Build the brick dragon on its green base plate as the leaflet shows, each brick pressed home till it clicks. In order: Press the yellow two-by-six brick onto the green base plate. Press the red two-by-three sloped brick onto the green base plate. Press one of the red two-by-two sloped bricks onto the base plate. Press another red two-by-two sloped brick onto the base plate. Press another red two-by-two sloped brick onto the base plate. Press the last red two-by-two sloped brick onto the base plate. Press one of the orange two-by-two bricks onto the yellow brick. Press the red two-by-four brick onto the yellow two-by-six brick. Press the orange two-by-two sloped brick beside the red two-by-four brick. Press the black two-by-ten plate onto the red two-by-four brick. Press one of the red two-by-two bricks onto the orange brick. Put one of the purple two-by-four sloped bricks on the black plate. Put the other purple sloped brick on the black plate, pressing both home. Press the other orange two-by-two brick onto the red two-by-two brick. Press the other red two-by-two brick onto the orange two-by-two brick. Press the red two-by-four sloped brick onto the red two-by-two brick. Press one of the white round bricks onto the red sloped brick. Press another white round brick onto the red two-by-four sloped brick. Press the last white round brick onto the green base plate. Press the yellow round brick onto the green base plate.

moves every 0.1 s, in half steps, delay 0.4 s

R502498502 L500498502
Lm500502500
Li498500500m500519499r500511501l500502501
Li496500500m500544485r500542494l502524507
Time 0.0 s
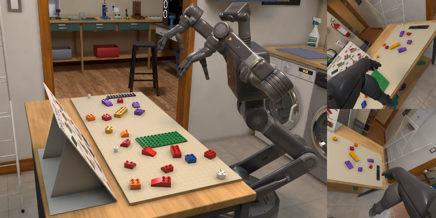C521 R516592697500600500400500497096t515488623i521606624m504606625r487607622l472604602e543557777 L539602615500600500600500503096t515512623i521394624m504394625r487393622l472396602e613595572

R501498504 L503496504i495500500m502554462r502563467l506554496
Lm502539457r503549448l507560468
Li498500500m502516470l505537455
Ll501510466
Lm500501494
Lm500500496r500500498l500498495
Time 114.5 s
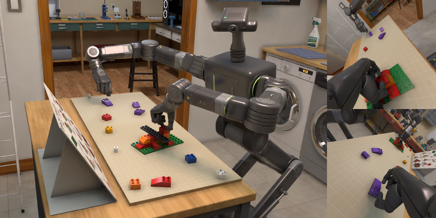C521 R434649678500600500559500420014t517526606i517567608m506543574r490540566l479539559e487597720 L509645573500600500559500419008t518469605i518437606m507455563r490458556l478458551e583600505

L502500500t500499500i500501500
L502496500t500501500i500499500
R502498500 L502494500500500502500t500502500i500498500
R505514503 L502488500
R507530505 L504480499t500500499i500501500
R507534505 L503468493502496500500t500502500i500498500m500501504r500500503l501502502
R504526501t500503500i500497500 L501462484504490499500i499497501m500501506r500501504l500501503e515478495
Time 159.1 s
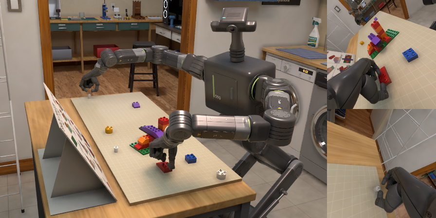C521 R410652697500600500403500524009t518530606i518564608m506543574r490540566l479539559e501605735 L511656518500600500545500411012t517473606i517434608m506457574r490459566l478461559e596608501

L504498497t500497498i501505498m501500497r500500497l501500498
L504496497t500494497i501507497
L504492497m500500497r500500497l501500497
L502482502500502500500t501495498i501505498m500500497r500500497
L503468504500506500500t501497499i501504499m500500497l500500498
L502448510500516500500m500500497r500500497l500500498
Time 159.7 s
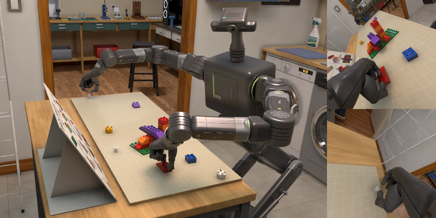C521 R410652698500600500403500524009t518530606i518564608m506543574r490540566l479539559e501605735 L511656518500600500545500411008t517470606i518438607m507457571r490459563l479461558e596609501

L500432520500526500500t500498499m500500497l500500498e471468509
L499426539500540500500m500499498r500499498l500499498e462464515
L499428553500548500500e451466519
L500442567500554500500e443474522
L499454573500556500500e440480527
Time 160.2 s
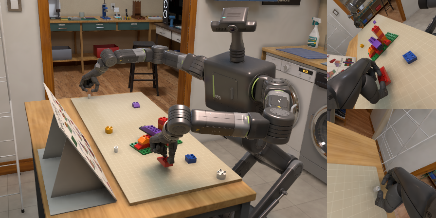C521 R410652697500600500403500524009t518530606i518564608m506543574r490540566l479539559e501605735 L511647520500600500536500407007t518469606i518438608m506457567r490460560l479460554e593605502

L499464577500558498500e437482532
L499466575500558500500e435482536
L499468577500558500500e436484540
L499468577500558500500e435484544
L500468579500558498500e435484548
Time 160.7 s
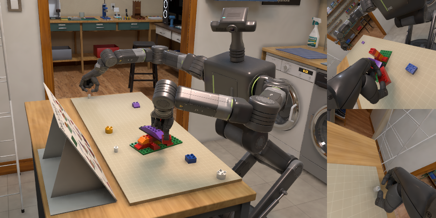C521 R410652698500600500403500524009t518530606i518564608m506543574r490540566l479539559e501605735 L510634536499600499492499400008t518469606i518438608m506456566r490459559l478459553e580598507

L498468580500558498500e434482554
L497468584500554500500e439474558
L499472584500550500500e446462560
L501488577500540500500e456472552
L501506565500530500500m500500499r500499499e463490543
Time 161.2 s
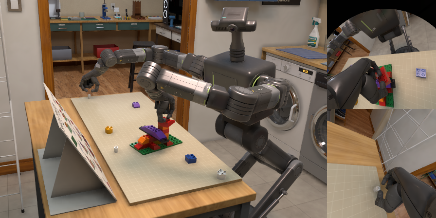C521 R410652698500600500403500524009t518530606i518564608m506543574r490540566l479539559e501605735 L509627555500600499445499416008t518469606i518438608m506456566r490459559l478459553e564594518

L501520540502518500500
L501522518502510500500
L503514504
hold
hold
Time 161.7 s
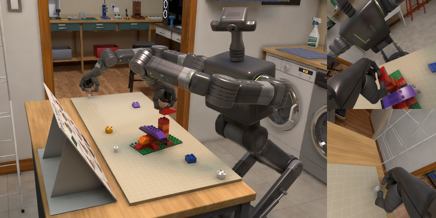C521 R410652698500600500403500524009t518530606i518564608m506543574r490540566l479539559e501605735 L509625573500600499422499438008t518469607i518438608m506456565r490458558l478459553e555590529

hold
hold
L500506498500502500500
L500514498500504500500
L500514500
L502506502
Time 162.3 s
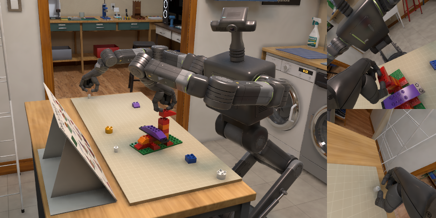C521 R410652698500600500403500524009t518530606i518564608m506543574r490540566l479539559e501605735 L509627573500600500421500439008t518469607i518438608m506456565r490458558l478459553e554591529

L502502502
L500500500
L502500498
L503500495t499497498i500505498
L506500497t500496498m500499499r500499499l500499499
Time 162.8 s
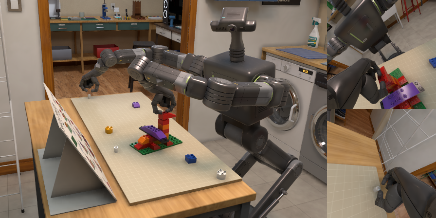C521 R410652698500600500403500524009t518530606i518564608m506543574r490540566l479539559e501605735 L508630573500600500420500441008t518469607i518438608m506456565r490458558l478459553e554592529

L504500501t500497498
Lt500496498l500499499
L502504502i501506497m500500499r500500499
L502512500t500494497i501507497l500500499
L502520500500500498500i501508497
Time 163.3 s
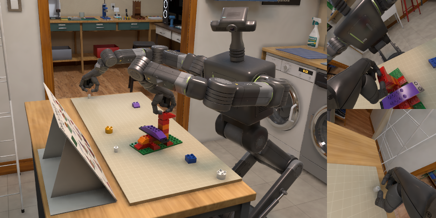C521 R410652698500600500403500524009t518530606i518564608m506543574r490540566l479539559e501605735 L508630573500600500420500441008t517469607i518438608m506455564r490457557l478459552e554593529

L502524500t500493497
L502524500
L502526500498500500500
hold
R502496498
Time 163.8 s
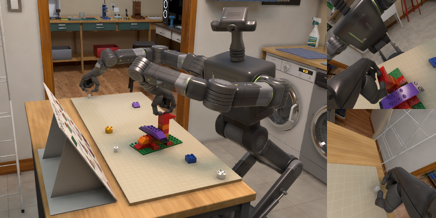C521 R411652698500600500403500524009t518530606i518564608m506543574r490540566l479539559e501605735 L508631573501600500420500441008t518469606i518438607m506455563r490457556l478458551e554593529

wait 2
L502510500t500497499i500504499e498498502
L502498500t500500501i500501500e500492502
L502494500t500501500i500499500
R502498500 L502492502t500503500i500498500
R502512500 L504486501
